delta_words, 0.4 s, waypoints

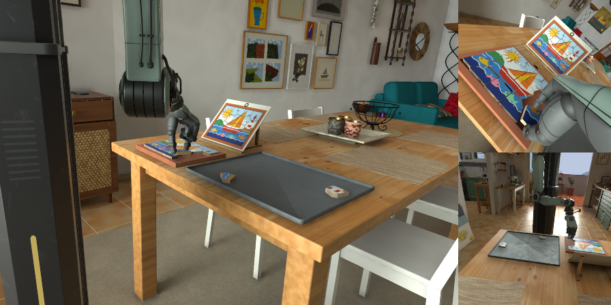R -156 317 1143, -5 100 -8, 57 10 82, 26, tips 20 25 148, 20 85 150, 8 54 76, -13 52 67. Base. Camera 371, 1 27 96, 100 -5 0

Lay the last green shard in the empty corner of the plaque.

R right 1 down 13 near 1 tipaway 0 close 15t501510498i501491499m500500500r500500500 B500500500
